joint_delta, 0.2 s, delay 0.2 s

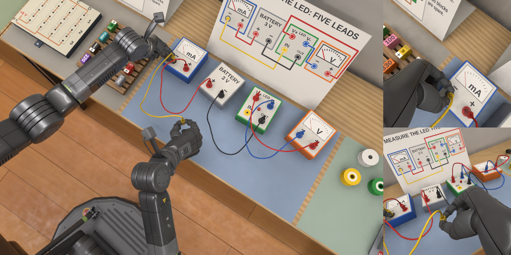R joints 35 11 -42 101 -2 -73 98, 564 -11 954, 41 57 -71, 81 -58 0, 0, tips 15 37 124, 16 57 125, 7 45 63, -10 43 56, -22 42 51. L joints 63 3 -15 27 10 -62 89, 725 190 872, 32 -57 -76, -34 -81 47, 0, tips 3 -37 123, 21 -49 123, 7 -45 62, -10 -43 56, -22 -41 51. Torso joints 340. Base. Camera 390 -213 1873, 19 18 -96, 66 -75 -1

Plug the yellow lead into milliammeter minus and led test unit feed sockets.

R501500500499501500500500t505532485i507468483m500499500r500499500l501500501 L499499499498497496502500t500499500i500499500m500500500r500500500l501500500 B500500500
